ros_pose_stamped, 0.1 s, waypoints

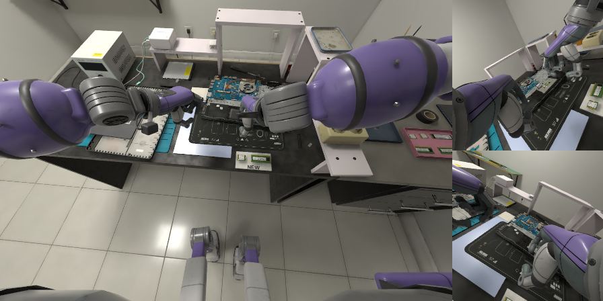R 447 -47 120, 0 21 -98, 100 0 0, 17, tips 17 25 107, 17 69 108, 6 44 74, -10 40 66. L 463 92 134, 10 -27 -96, -80 55 -24, 5, tips 17 -32 106, 18 -62 107, 7 -43 74, -10 -40 66. Base. Head 0 63. Camera 163 -1 501, 46 0 -89, 0 -100 0
right_pose: {position: {x: 0.4466, y: -0.0469, z: 0.1200}, orientation: {x: -0.703, y: -0.703, z: -0.076, w: 0.075}}
right_gripper: {position: 0.0168}
right_thumb: {thumb_x: 0.0169, thumb_y: 0.0247, thumb_z: 0.1069}
right_index: {index_x: 0.0171, index_y: 0.0690, index_z: 0.1076}
right_middle: {middle_x: 0.0062, middle_y: 0.0438, middle_z: 0.0740}
right_ring: {ring_x: -0.0101, ring_y: 0.0402, ring_z: 0.0661}
left_pose: {position: {x: 0.4631, y: 0.0921, z: 0.1343}, orientation: {x: 0.451, y: -0.880, z: 0.147, w: 0.017}}
left_gripper: {position: 0.0052}
left_thumb: {thumb_x: 0.0172, thumb_y: -0.0322, thumb_z: 0.1063}
left_index: {index_x: 0.0179, index_y: -0.0617, index_z: 0.1074}
left_middle: {middle_x: 0.0065, middle_y: -0.0431, middle_z: 0.0737}
left_ring: {ring_x: -0.0098, ring_y: -0.0401, ring_z: 0.0660}
base: {forward: 0.0000, left: 0.0000, turn_left: 0.000}
head: {pan: -0.002, tilt: 1.098}

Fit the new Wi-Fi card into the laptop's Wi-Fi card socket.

right_pose: {position: {x: 0.4479, y: -0.0465, z: 0.1192}, orientation: {x: -0.706, y: -0.701, z: -0.073, w: 0.075}}
right_gripper: {position: 0.0171}
right_thumb: {thumb_x: 0.0172, thumb_y: 0.0255, thumb_z: 0.1064}
right_index: {index_x: 0.0174, index_y: 0.0688, index_z: 0.1077}
right_middle: {middle_x: 0.0061, middle_y: 0.0453, middle_z: 0.0747}
right_ring: {ring_x: -0.0101, ring_y: 0.0402, ring_z: 0.0662}
left_pose: {position: {x: 0.4638, y: 0.0919, z: 0.1338}, orientation: {x: 0.456, y: -0.878, z: 0.148, w: 0.020}}
left_gripper: {position: 0.0051}
left_thumb: {thumb_x: 0.0170, thumb_y: -0.0328, thumb_z: 0.1055}
left_index: {index_x: 0.0178, index_y: -0.0618, index_z: 0.1074}
left_middle: {middle_x: 0.0064, middle_y: -0.0432, middle_z: 0.0734}
left_ring: {ring_x: -0.0098, ring_y: -0.0402, ring_z: 0.0665}
base: {forward: -0.0600, left: 0.0144, turn_left: -0.080}
head: {pan: -0.002, tilt: 1.097}
